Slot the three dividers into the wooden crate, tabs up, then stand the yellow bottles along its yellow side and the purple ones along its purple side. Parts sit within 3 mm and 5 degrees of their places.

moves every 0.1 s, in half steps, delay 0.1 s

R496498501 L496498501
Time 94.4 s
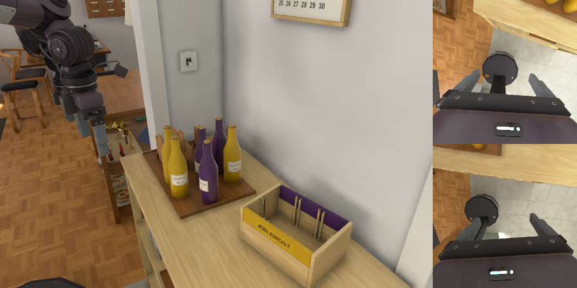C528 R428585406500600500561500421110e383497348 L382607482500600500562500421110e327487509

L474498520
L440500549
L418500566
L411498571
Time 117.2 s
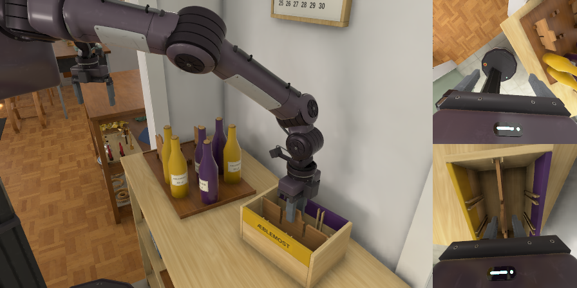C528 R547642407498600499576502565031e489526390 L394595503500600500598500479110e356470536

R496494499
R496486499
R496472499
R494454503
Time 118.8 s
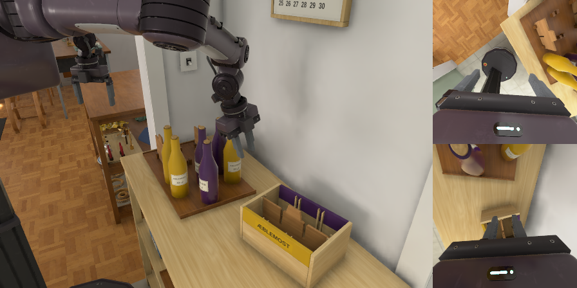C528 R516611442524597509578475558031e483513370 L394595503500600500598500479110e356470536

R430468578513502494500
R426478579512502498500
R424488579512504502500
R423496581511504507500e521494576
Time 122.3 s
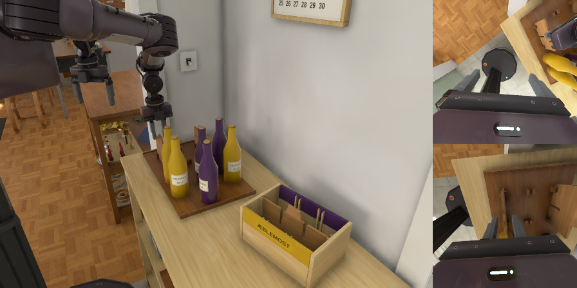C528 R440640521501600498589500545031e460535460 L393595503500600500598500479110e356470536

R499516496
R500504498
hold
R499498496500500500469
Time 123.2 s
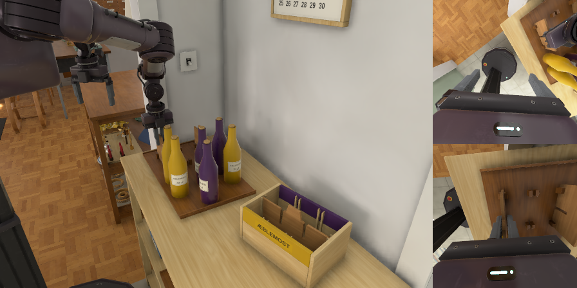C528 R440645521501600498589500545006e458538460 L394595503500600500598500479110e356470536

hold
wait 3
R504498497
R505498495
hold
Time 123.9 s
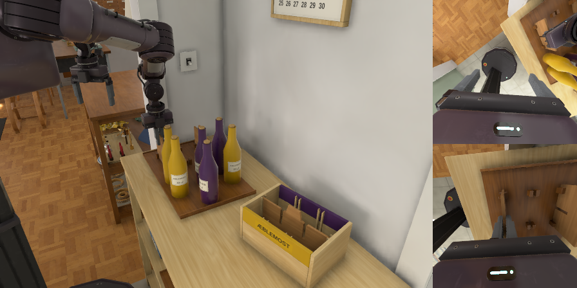C528 R440645521501600498589500545006e458538461 L393595503500600500598500479110e356470536

hold
R502484498
R502464498500500500500
R504438497e520464499
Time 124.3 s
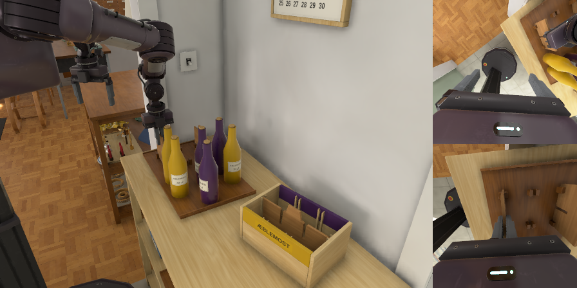C528 R441644521501600498589500545006e459538460 L393595503500600500598500479110e356470536

R511420494500498500500e529450494
R529416492500492500500
R549420487500486500500
R565426487500482500500 L499498496
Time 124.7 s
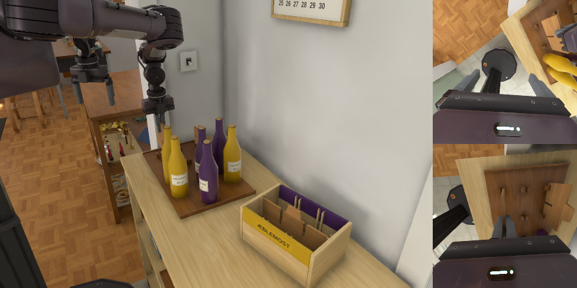C528 R444629520500600498588500547006e466528458 L393596503500600500598500479110e356470536

R571430488500482500500e528436484
R563440487500484500500e522440485
R551450487502486498500
R542452480507486495500
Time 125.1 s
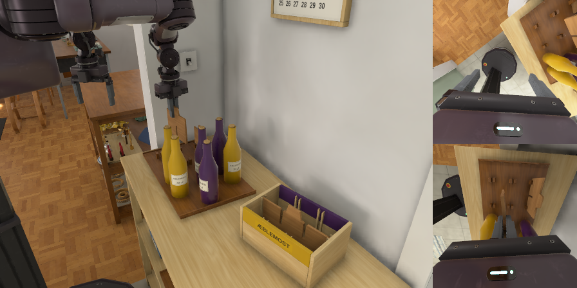C528 R458614518501600499581500558006e473516452 L394595503500600500598500479110e356470536

R540446470513484492500
R539440450518482487500
R535436433522480483500
R530438423522480481500
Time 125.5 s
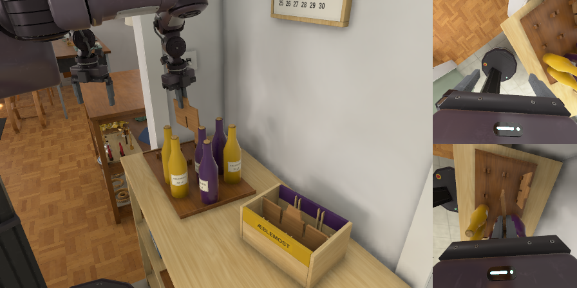C528 R468603512507599508573489567006e482508439 L393595503500600500598500479110e356470536

R526446424517480479500e528468399
R523458434512480482500e516474415
R522470442504482483500
R528480444498480484500
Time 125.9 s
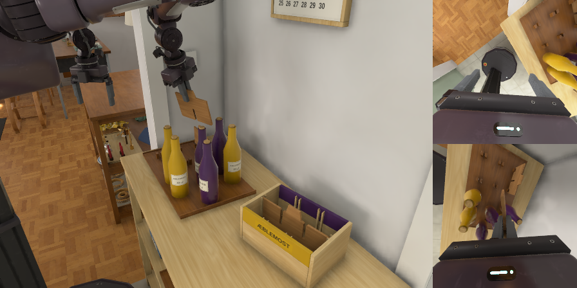C528 R474591496518595524559470575006e490501415 L394595502500600500598500479110e356470536

R536484436494478487500
R542486427490474487500
R547488421486470486500
R549490418486470484500e491502422
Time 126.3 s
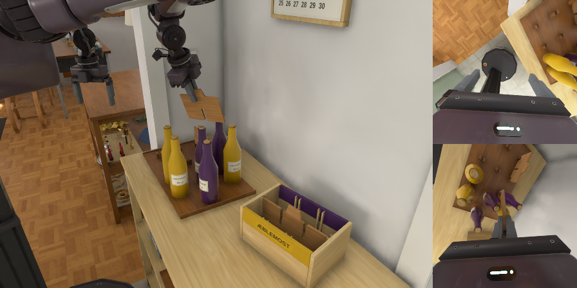C528 R482587482524594524542467585006e490500399 L394595503500600500598500479110e356470536

R549490420484470486500e488504425
R550490422484470486500e484514426
R548492423482470488500e480518428
R550494422482470488500e476526431
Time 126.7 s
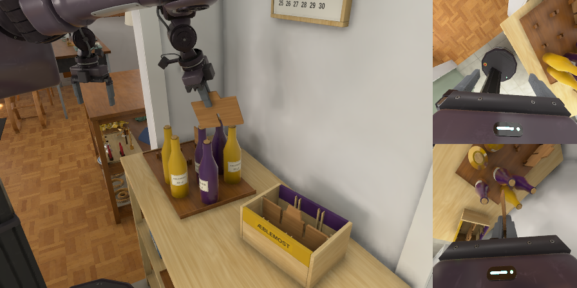C528 R494585464529594520517474595006e487502381 L394595503500600500598500479110e356470536

R552496422482470490500
R554504422481470493500
R556514424479470497500
R558526425480470501500
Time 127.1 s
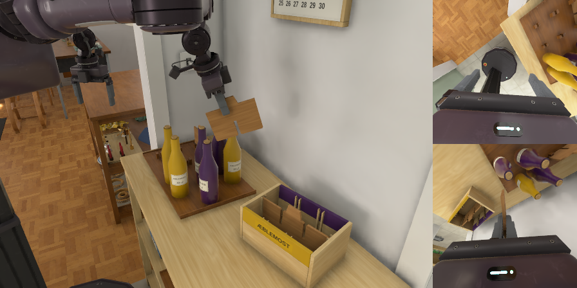C528 R506585447531594514494487599006e481508365 L394595503500600500598500479110e356470536

R560534427480470505500
R562536427481472509500
R562536427484472512500
R562536427488472514500
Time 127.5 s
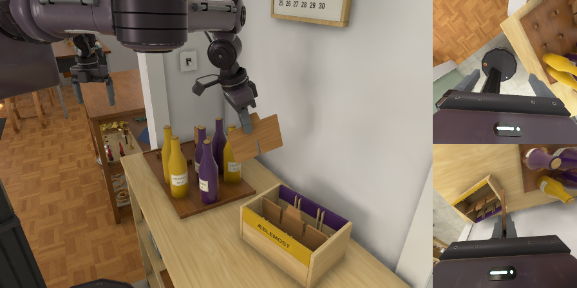C528 R520593431525597506472501596006e477512359 L394595503500600500598500479110e356470536

R560536427489474512500
R560536427491474511500
R561536429494474513500
R559534431496476513500
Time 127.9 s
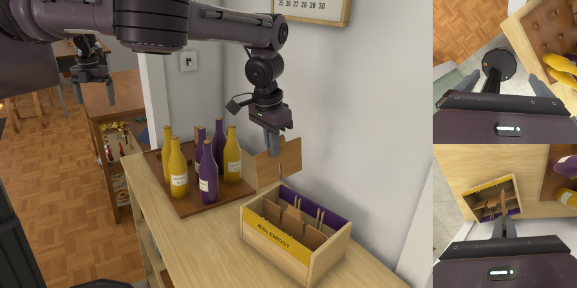C528 R534601415513599502453504588006e478513360 L394595503500600500598500479110e356470536

R555532434495480511500
R547526443497484508500
R534518455499488506500
R520510471500492502500
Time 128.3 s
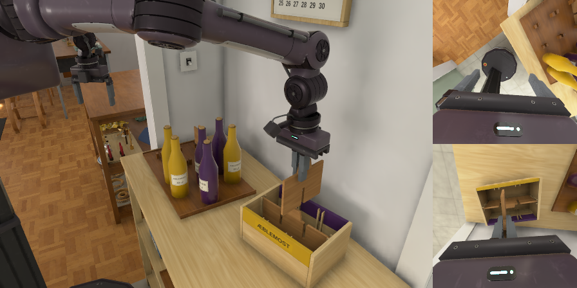C528 R547609400503600501439501580006e483512368 L394595503500600500598500479110e356470536

R510504482500494500500
R503500490
hold
hold
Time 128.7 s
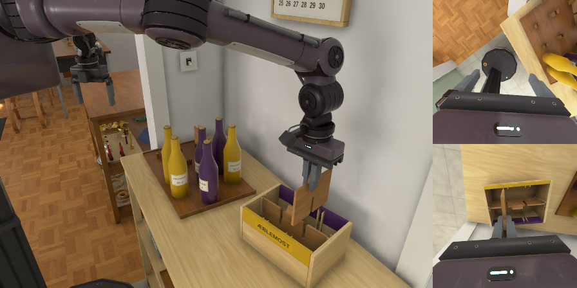C528 R550611396502600501436500576006e484513371 L394595503500600500598500479110e356470536

hold
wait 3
R492496501
hold
R494498501
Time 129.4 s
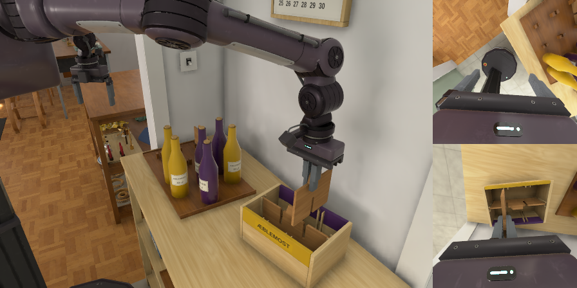C528 R550611396502600501436500577006e484513371 L394595503500600500598500479110e356470536

hold
hold
R494508501502500498500
R490520503503500494500
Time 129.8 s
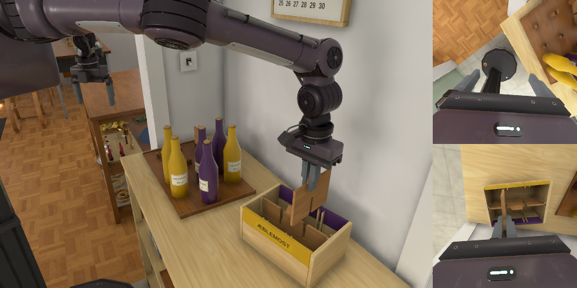C528 R550611396502600501436500577006e484513371 L394595503500600500598500479110e356470536

R488526504505500491500
R488524504507500491500
R490522499507500493500
R492516497505500493500
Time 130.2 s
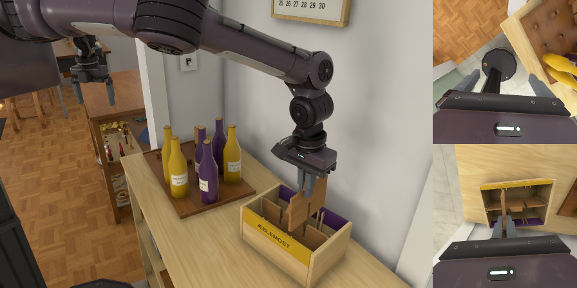C528 R548617397507600504436501577006e482514367 L394595503500600500598500479110e356470536

R491512495502500498500
R491508495498500502500
R496508499495500505500
R498512500493500509500
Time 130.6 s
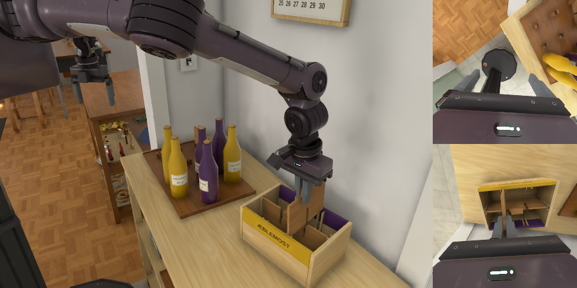C528 R548620396509599506436501577006e481515365 L394595503500600500598500479110e356470536

R501520504491500509500
R501528504491500509500
R500544502
R498558500
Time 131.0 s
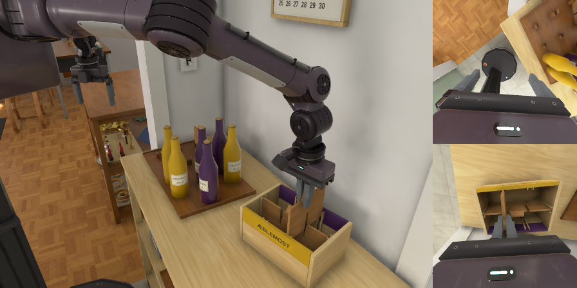C528 R549625397503600501436501577006e486517374 L394595503500600500598500479110e356470536

R496564501
R496562501
R496552501
R496538501
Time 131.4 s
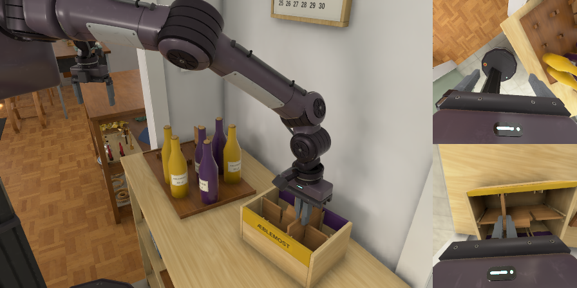C528 R549639397502600501436501577006e488524382 L394595503500600500598500479110e356470536

R496522501
R496510501
hold
hold
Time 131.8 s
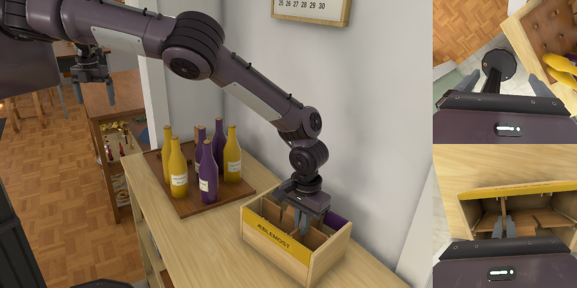C528 R549646397502600501436501577006e488528386 L394595503500600500598500479110e356470536

hold
hold
hold
R496500501500500500525
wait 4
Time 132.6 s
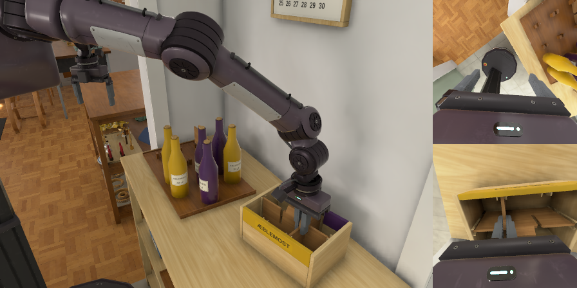C528 R549646397502600501436501577008e488528386 L394595503500600500598500479110e356470536

hold
hold
hold
R496486499
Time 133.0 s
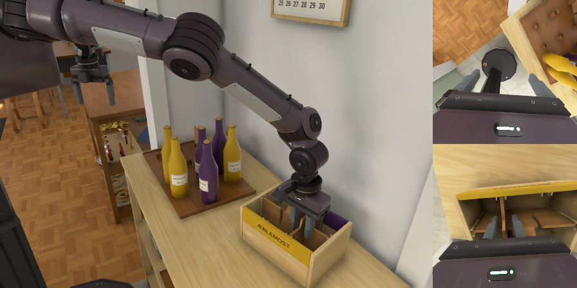C528 R549646397502600501436501577031e488529386 L394595503500600500598500479110e356470536

R496472499
R496452501
R494430503
R490426514500496500500
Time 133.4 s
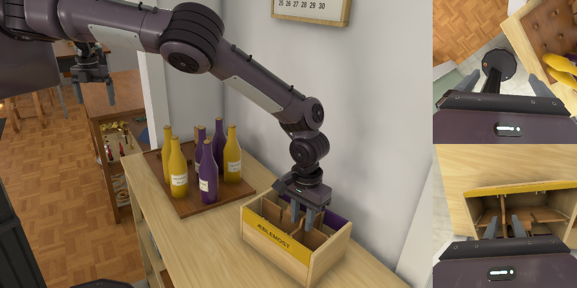C528 R549639398502600500436501577031e488525383 L394595503500600500598500479110e356470536

R480440533500492500500
R470454557502488498500
R460464578504482497500
R454466589504478497500
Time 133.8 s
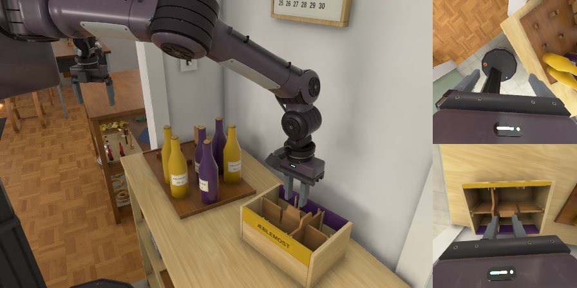C528 R544627407503600502430501572031e486517376 L394595503500600500598500479110e356470536

R450468594504476497500
R450468594506476497500
R452468593505474495500
R452468593506472497500
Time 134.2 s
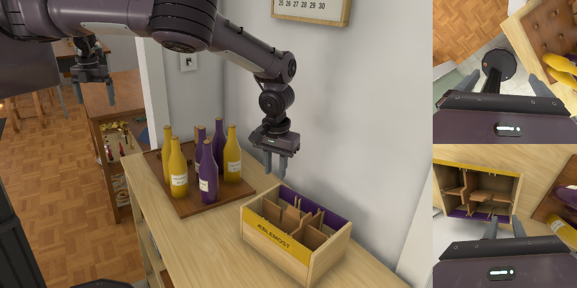C528 R535620427505600506418501558031e486515375 L394595503500600500598500479110e356470536

R450468594508472497500e514488528
R452468593508472497500
R450468594508470497500
R450468594508470499500
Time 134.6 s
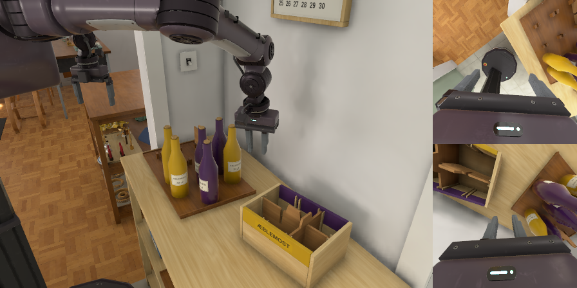C528 R525613448506599512408501539031e488513380 L394595503500600500598500479110e356470536

R450466594508470499500
R450470594508470499500
R451474596508468499500e511490561
R449482596508468499500e509488567
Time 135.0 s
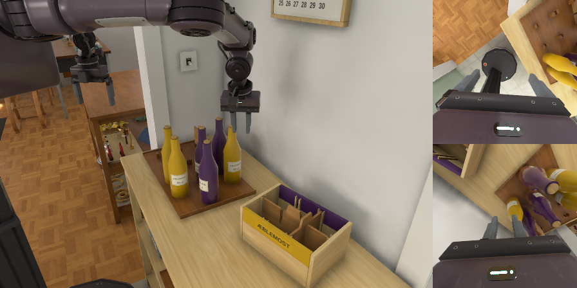C528 R514607469503598519401500516031e490511388 L394595503500600500598500479110e356470536

R449490596508470499500
R447496596508470501500
R447498596508470501500
R447498596508470501500
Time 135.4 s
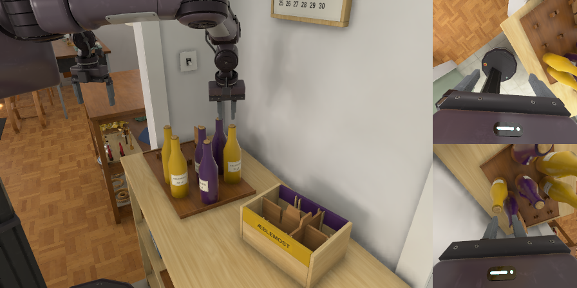C528 R504606491498597525400500492031e491510403 L394595503500600500598500479110e356470536

R447496596508472501500
R448504594506474501500
R450516590506474501500
R451530586506478501500
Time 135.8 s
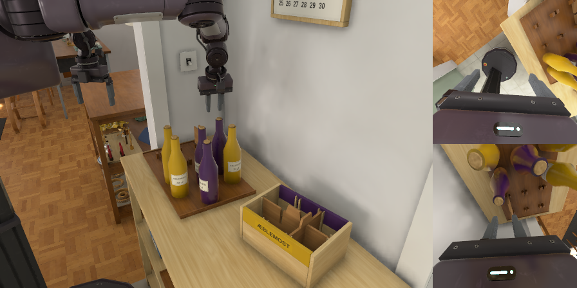C528 R493607512491596528404500471031e490512420 L394595503500600500598500479110e356470536

R456548577506482501500
R464550564504484501500
R472542548504488501500
R480530533504492499500
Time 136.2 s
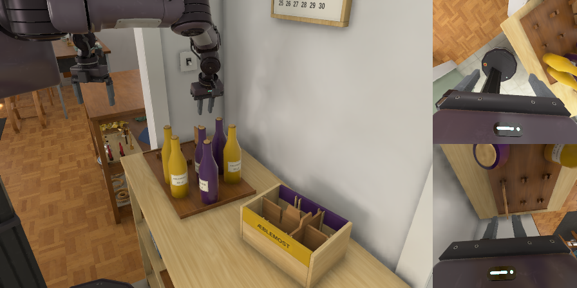C528 R485616528486594530409500458031e483518437 L394595503500600500598500479110e356470536

R486520518502496500500
R491508509
hold
hold
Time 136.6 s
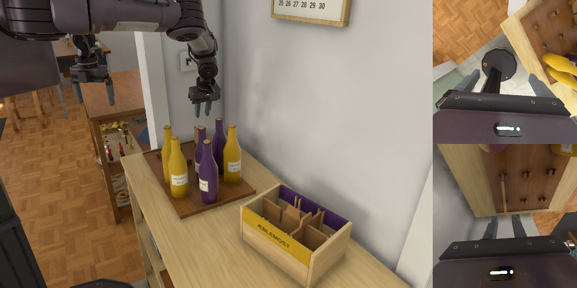C528 R482621532485594530410500456031e479522443 L394595503500600500598500479110e356470536

R500498498
hold
R498498498500498500500
hold
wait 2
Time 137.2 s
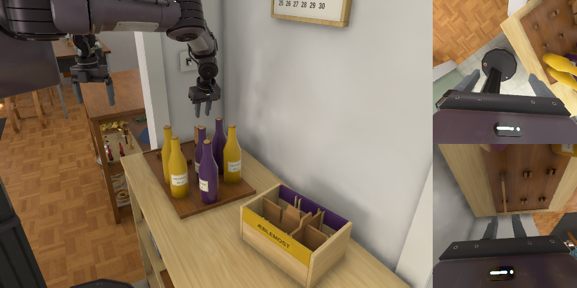C528 R482621532485594530411500455031e479522444 L394595503500600500598500479110e356470536

hold
R499498496
R501498496
hold
R499500496
hold
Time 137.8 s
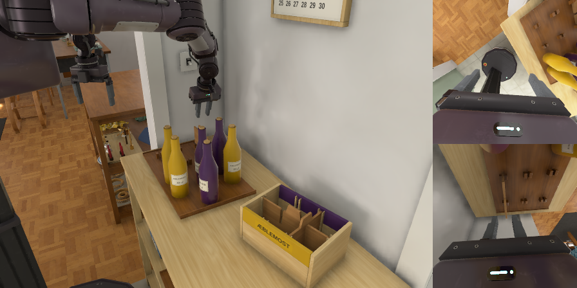C528 R482621532485594530411500455031e479522444 L394595503500600500598500479110e356470536

hold
R495512497
R494532497
R494556499
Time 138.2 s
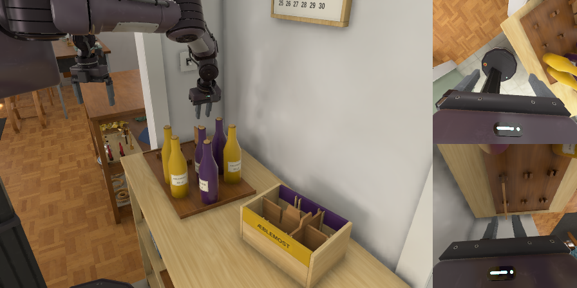C528 R482623532485594530411500455031e479523444 L394595503500600500598500479110e356470536

R494574499
R496578499
R498570498
R497550496
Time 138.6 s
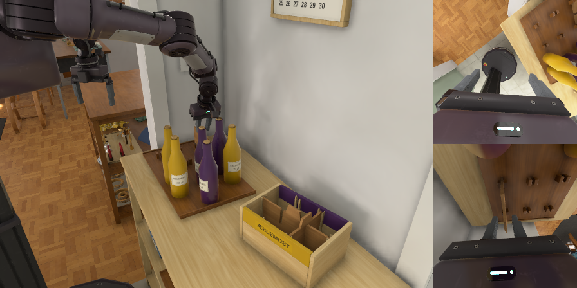C528 R482639532484594530411499455031e474532448 L394595503500600500598500479110e356470536

R497532496
R497514496
hold
hold
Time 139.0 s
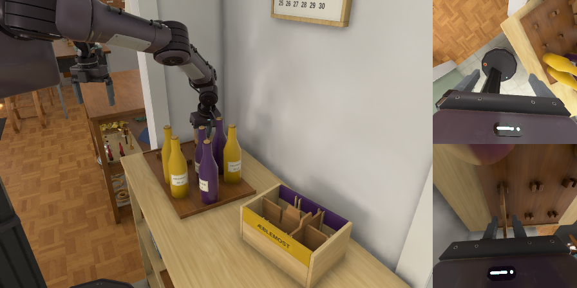C528 R482645532485594530411500455031e469538451 L394595503500600500598500479110e356470536

R497498496500500500469
hold
hold
hold
hold
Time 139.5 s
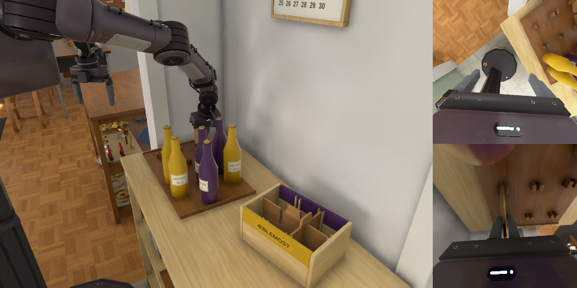C528 R482645532484594530411500455006e469538451 L394595503500600500598500479110e356470536

hold
hold
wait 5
R497480496
R497460496
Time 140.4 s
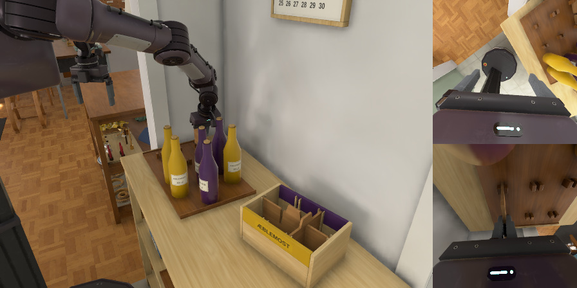C528 R482645532485594530411500455006e469538451 L394595503500600500598500479110e356470536

R501434494
R505414493500502500500
R520404487500506500500
R535402479500508500500
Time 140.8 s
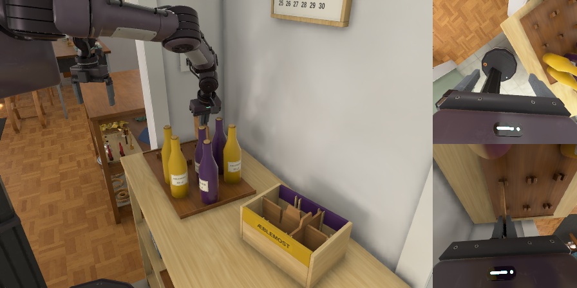C528 R483630532485594531410500456006e476529446 L394595503500600500598500479110e356470536

R547404475500510500500
R553408472500514502500
R560414469498516502500
R565422463498518500500
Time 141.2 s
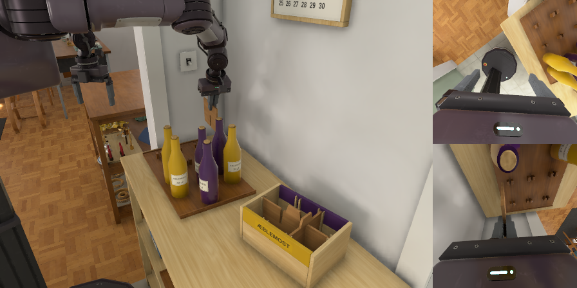C528 R494610526488594532406500465006e484517436 L394595503500600500598500479110e356470536

R560428455500520500500
R553432442500522500500
R538436428500522500500
R529442415500524500500e517470417
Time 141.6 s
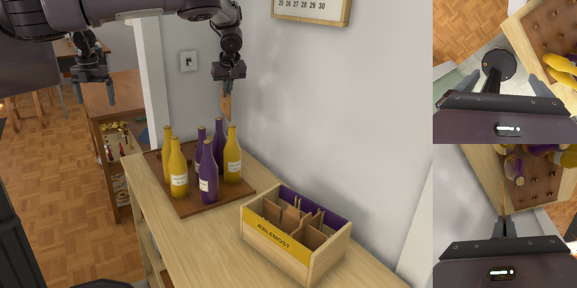C528 R507594515493594533402500480006e488509425 L394595503500600500598500479110e356470536

R525460406500528500500
R524478400500530500500
R524492396498532500500
R526498397500532500500
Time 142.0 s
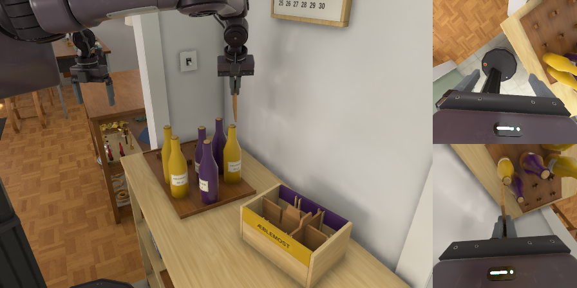C528 R513587494501594534400500502006e491505403 L394595503500600500598500479110e356470536

R526506397500532500500
R526512395500534500500
R524522398498534500500
R524530400498532500500
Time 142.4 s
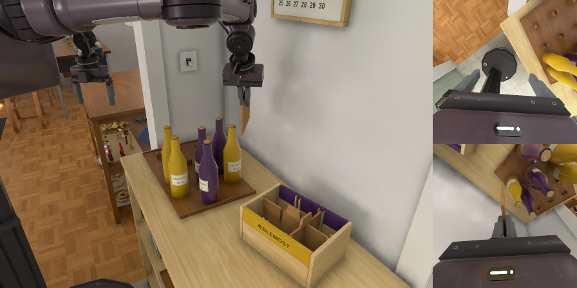C528 R520589472509594533404500527006e488508382 L394595503500600500598500479110e356470536

R524534400500530500500
R524534400500530500500
R524534400500530500500
R527534401500530500500
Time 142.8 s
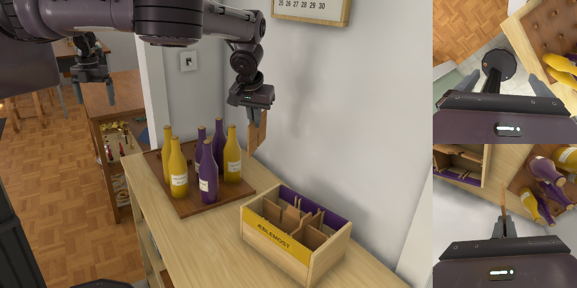C528 R526597449516594530413500549006e482512366 L394595503500600500598500479110e356470536

R527534401500530498500
R527532401500528498500
R527532403500526500500
R525532408500524500500
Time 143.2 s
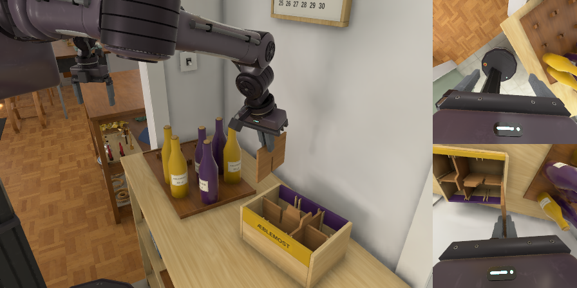C528 R532605428523594525426500567006e474514355 L394595503500600500598500479110e356470536

R520526425500518498500
R514518441500512498500e486506488
R509510460500508500500e491508495
R505506475500506500500
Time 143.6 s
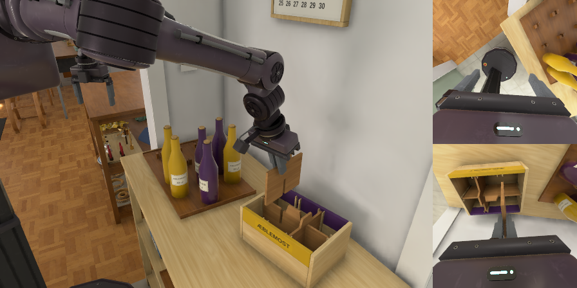C528 R537611412526594522434500576006e469515350 L394595503500600500598500479110e356470536

R501500490
hold
hold
hold
hold
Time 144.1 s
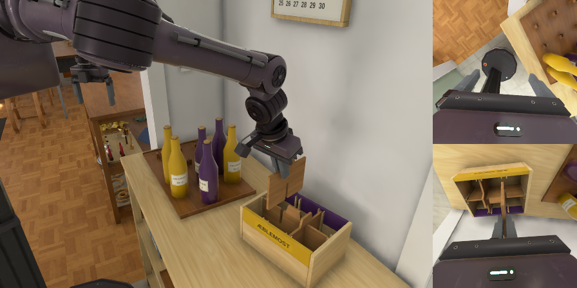C528 R538611410526594522436500577006e468515349 L394595503500600500598500479110e356470536

hold
hold
R496498503
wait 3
R494510501502500498500
